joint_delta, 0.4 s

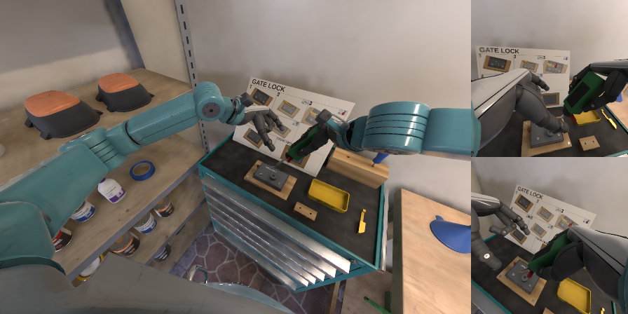R joints 109 41 -108 121 53 -58 116, 485 -78 227, 9 46 -88, 98 -21 -1, 36, tips 15 20 124, 24 72 126, 6 72 126. L joints 66 35 -61 105 66 -51 68, 499 0 237, -15 -71 -68, -98 20 1, 58, tips 15 3 125, 15 -96 125, 6 -44 75. Torso joints 446. Base. Camera 107 21 543, 66 18 -73, 26 -97 0

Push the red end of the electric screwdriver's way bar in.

R501500500501502499499485t502527493i498486497m500486496 L455435467491376507583501t499500500i500500500m500500500 B500500500
